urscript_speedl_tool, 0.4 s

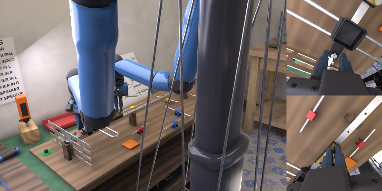R -137 537 1141, 0 100 0, 99 0 11, 9. L -273 550 1002, 1 100 0, 90 -1 -43, 28. Base. Camera 666, -2 38 92, 100 4 0

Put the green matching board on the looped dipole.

speedl(in_tool([0.000, 0.000, -0.015, 0.00, 0.00, 0.00]), a=5) # right
rq_move(230) # right
speedl(in_tool([-0.001, -0.001, -0.016, 0.01, -0.01, 0.02]), a=5) # left
rq_move(178) # left
set_base([0.000, 0.000, 0.000])
